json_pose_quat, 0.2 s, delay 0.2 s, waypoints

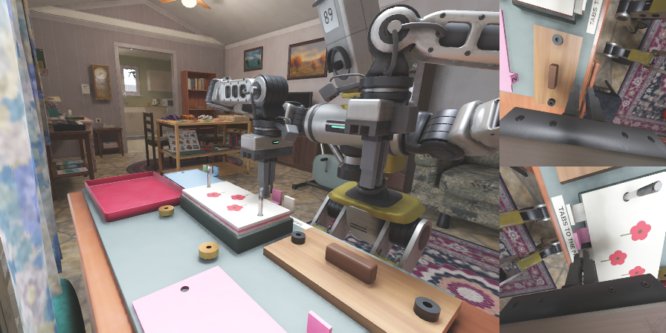R 384 -1 72, 0 0 -100, 100 2 0, 4. L 352 215 143, 0 0 -100, -100 -1 0, 12. Base. Camera 741 407 255, -59 -77 -24, -80 60 2
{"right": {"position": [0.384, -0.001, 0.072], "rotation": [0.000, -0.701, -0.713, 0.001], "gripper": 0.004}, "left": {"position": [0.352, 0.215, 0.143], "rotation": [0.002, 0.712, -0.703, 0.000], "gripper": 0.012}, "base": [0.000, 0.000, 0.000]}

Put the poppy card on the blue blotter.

{"right": {"position": [0.385, -0.001, 0.073], "rotation": [-0.012, -0.701, -0.713, -0.011], "gripper": 0.000}}
